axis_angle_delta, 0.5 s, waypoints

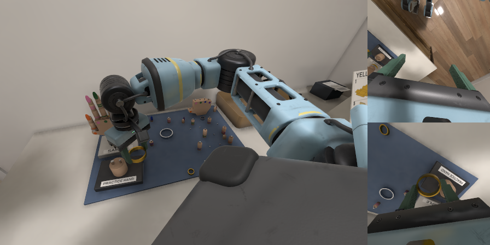R 479 -216 110, -1 -1 -100, -6 100 0, 56. L 323 173 366, 0 0 -100, 0 100 0, 110. Base. Head -52 40. Camera 177 -67 488, 47 -61 -64, -79 -61 0

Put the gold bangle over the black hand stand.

right position: 4.8 5.3 -0.2; rotation: 0.38 -0.91 0.18 0.4; gripper: 4.6
left position: 0.0 0.0 0.0
